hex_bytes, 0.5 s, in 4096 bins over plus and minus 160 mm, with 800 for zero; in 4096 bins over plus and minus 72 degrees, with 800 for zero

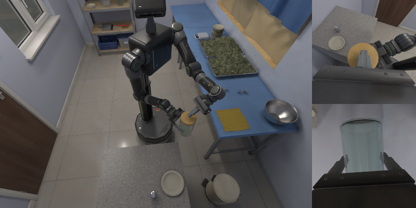R 180 914 503, 71 30 -64, 67 0 74, 99. L 182 787 506, -69 67 -27, -36 0 93, 0. Camera 1153, -3 80 60, 100 4 0

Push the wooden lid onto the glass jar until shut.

8008008008008008003067A3806853800800800FCA
